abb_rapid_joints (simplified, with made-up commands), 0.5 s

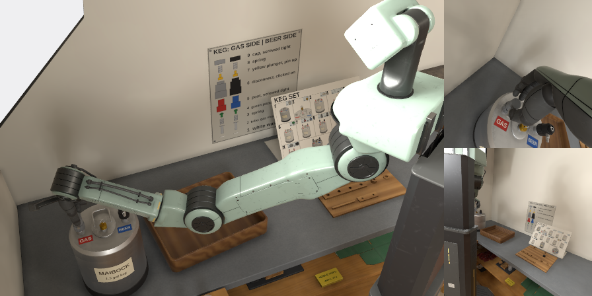R joints -38 55 57 -34 -96 59, 734 384 1079, 0 0 -100, 87 -49 0, 33, tips 19 30 149, 31 82 150, 8 82 150, -13 48 78. Torso joints 699. Base. Camera -234 819 2115, 51 -58 -64, -76 -64 -3
MoveAbsJ [-38.5,55.5,56.9,-34.0,-95.5,59.2], v10, fine, tool0;
g_MoveTo 33.0;
Set_thumb [18.8,29.9,148.5];
Set_index [30.6,81.8,150.1];
Set_middle [8.2,82.2,149.7];
Set_ring [-13.2,48.1,78.3];
Set_torso [698.7];
Set_base [0.0,0.0,0.0];

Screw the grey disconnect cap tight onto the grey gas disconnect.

MoveAbsJ [-33.7,47.6,73.0,-17.2,-87.4,25.1], v150, fine, tool0;
g_MoveTo 32.5;
Set_thumb [18.9,29.9,148.6];
Set_index [30.7,82.0,150.1];
Set_middle [8.2,82.8,149.7];
Set_ring [-13.2,48.6,79.6];
Set_base [0.2,0.1,0.0];
